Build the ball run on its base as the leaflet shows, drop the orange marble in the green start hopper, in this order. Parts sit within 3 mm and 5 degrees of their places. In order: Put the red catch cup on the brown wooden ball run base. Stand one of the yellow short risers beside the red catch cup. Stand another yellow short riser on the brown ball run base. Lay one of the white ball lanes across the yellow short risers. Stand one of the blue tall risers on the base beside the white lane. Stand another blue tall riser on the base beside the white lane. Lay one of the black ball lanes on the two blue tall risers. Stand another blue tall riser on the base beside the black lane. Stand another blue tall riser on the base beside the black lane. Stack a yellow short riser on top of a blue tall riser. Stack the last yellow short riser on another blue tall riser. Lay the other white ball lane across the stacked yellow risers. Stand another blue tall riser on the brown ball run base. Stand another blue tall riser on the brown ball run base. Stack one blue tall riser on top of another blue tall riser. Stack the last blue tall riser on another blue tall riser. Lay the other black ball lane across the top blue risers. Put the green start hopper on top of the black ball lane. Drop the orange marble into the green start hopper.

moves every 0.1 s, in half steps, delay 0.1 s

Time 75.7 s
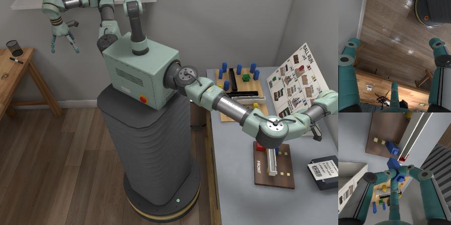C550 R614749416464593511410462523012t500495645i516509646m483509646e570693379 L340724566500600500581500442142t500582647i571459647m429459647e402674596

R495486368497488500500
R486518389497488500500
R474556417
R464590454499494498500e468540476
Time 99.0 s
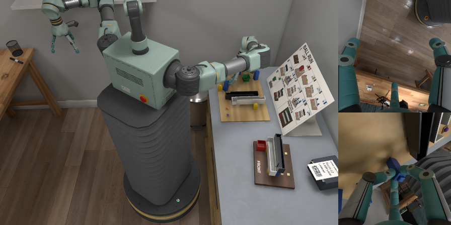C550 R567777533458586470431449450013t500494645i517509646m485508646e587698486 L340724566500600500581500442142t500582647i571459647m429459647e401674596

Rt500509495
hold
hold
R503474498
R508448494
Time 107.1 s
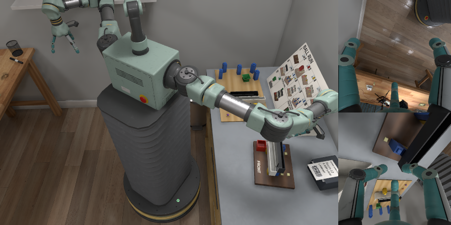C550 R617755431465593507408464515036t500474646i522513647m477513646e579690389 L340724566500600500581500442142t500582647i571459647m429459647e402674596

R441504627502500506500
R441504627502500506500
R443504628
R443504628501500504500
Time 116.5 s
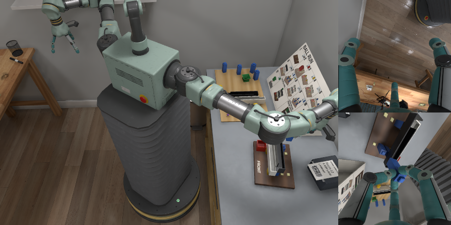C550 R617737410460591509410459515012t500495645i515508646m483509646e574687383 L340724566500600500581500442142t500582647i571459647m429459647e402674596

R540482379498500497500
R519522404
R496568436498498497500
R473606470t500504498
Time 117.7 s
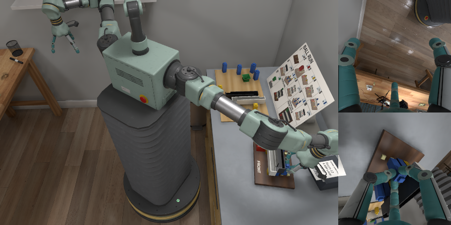C550 R612771390462592508409461515012t500495645i515508646m483509646e570690379 L340724566500600500581500442142t500582647i571459647m429459647e402675597

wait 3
Rt500503498
R498496501
Ri480497490m519496490
hold
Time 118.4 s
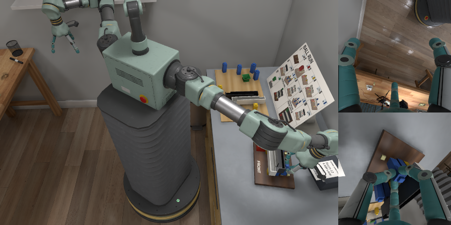C550 R612771390462592508409461515012t500495645i515508646m483509646e570690379 L340724566500600500581500442142t500582647i571459647m429459647e402675597

hold
R494498499500502500500t500503499
R492500499
R492502499499502498500
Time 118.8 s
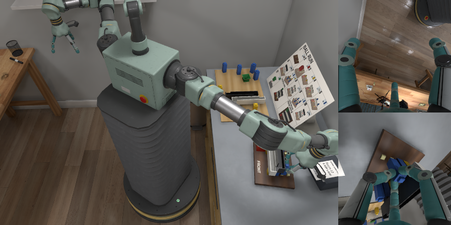C550 R612771390462592508409461516012t500495645i515508646m483509645e570690378 L340724566500600500581500442142t500582647i571459647m429459647e402675597

R494504499
R497506500
R497508500
R500508500
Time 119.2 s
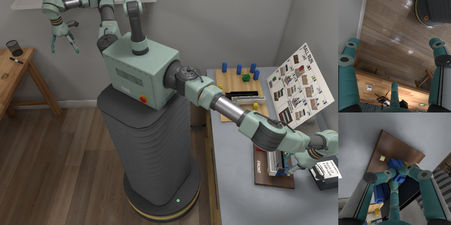C550 R611773390463593507409462516012t500495645i515508646m483509645e569690378 L340724566500600500581500442142t500582647i571459647m429459647e402675597

R499508498m520496491
R499506498
R497504500i480496490
hold
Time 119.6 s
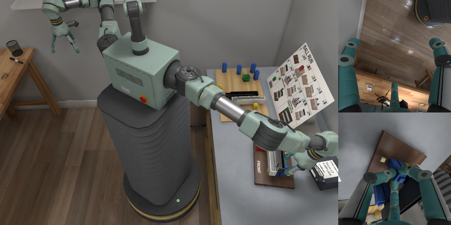C550 R611774390463593507409462516012t500495645i515509646m483509646e570690378 L340724566500600500581500442142t500582647i571459647m429459647e402675597

Rt500502499
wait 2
Rt500501500i490498496m510498496
Rt500501500i499500500m501500500
Rt500498500i501501500m499501500
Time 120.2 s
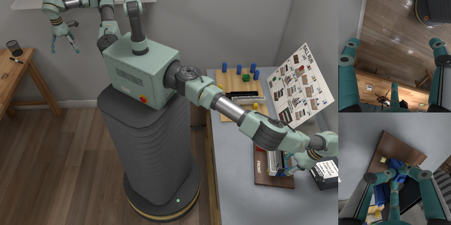C550 R611774390463593507409462516013t500494645i516508646m483509646e570690379 L340724566500600500581500442142t500582647i571459647m429459647e402675597

Rt500497500i502501500m498501500
R497498500t500495500i503502500m497502500
Rt500487501i507504500m493504500
R499496498t500484501i509506500m491506500
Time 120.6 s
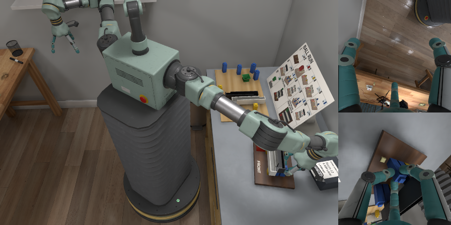C550 R611775390463593507409462516020t500491645i518510646m480511646e570690379 L340724566500600500581500442142t500582647i571459647m429459647e402675597

Rt500486500i505504500m495504500
Rt500492500i500501500m499501500
Ri498499500m503498500
Rm504497501
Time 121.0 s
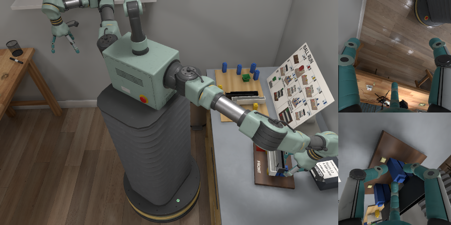C550 R611774390463593507409462516039t500475646i524514646m474515646e570690378 L340724566500600500581500442142t500582647i571459647m429459647e402675597

R504480499
R510456497
R522424496m501500500
R529402499
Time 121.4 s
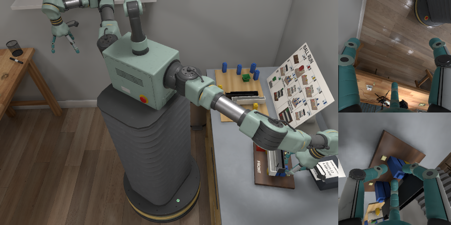C550 R613768389463593507409462516036t500475646i523513646m477513647e570689378 L340724566500600500581500442142t500582647i571459647m429459647e402675597

R522404531506496495500e498484497
R508424569513490491500
R490452601517486485500
R479474617520484483500
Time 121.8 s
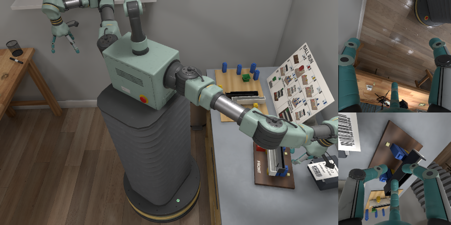C550 R616755396466594510407465512036t500475646i523513646m478513647e569686378 L340724566500600500581500442142t500582647i571459647m429459647e402675597

R472486624521484482500
R470492626521484482500e485522489
R470492626520484480500e495526496
R471492627520482480500e501524502
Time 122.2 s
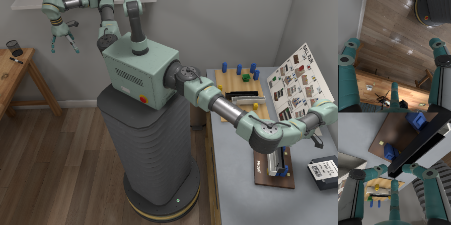C550 R612753418475595518403475499036t500475646i523513646m478513647e566688375 L340724566500600500581500442142t500582647i571459647m429459647e402675597

R471492627521482477500e504520505
R471494627521484477500e510520510
R471492627519484479500
R470494626519484479500
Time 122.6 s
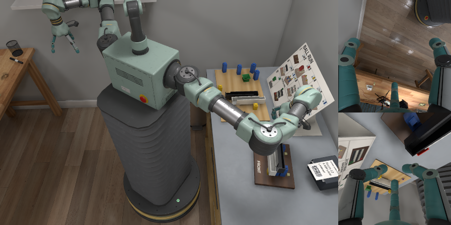C550 R608752441486595527402489486036t500475646i523513646m478513647e566692375 L340724566500600500581500441142t500582647i571459647m429459647e402674597

R470494626518484477500
R470494626518484477500
R470492626518484477500
R470494626517484475500
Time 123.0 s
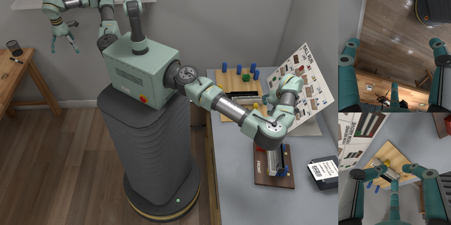C550 R604752464495593535403504476036t500475646i523513646m478513647e571693380 L340724566500600500581500442142t500582647i571459647m429459647e402674597

R472506622515484477500
R474524613514486478500
R482556580511490485500
R489586545507494490500
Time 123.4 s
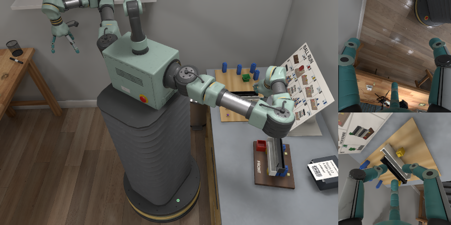C550 R599754485504590543407520468036t500475646i523513646m478513647e580690390 L340724566500600500581500442142t500582647i571459647m429459647e402674597

R495594514
R499580498
R501550494
R499522496
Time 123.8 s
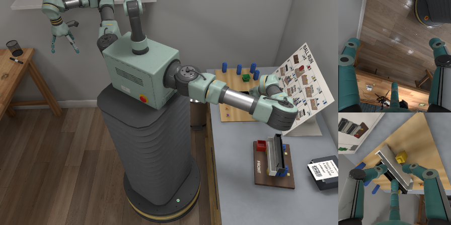C550 R599769489506589545408523467036t500475646i523513646m478513647e585690397 L340724566500600500581500442142t500582647i571459647m429459647e401674597

hold
R499498498
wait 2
R499510498
R499528498
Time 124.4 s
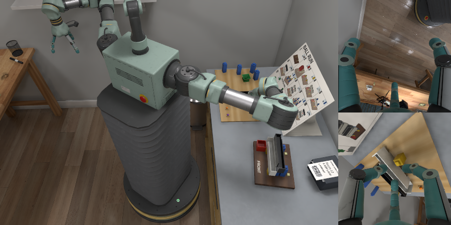C550 R599771489506589545408523467036t500475646i523513646m478513647e585690398 L340724566500600500581500442142t500582647i571459647m429459647e401674597

R499546498
R499558498
R499556498
R499544498
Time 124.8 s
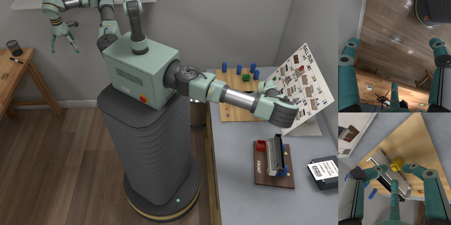C550 R599779489506589545408523467036t500475646i523513646m478513647e587692402 L340724566500600500581500442142t500582647i571459647m429459647e401674597

R499526498
R498512497
hold
hold
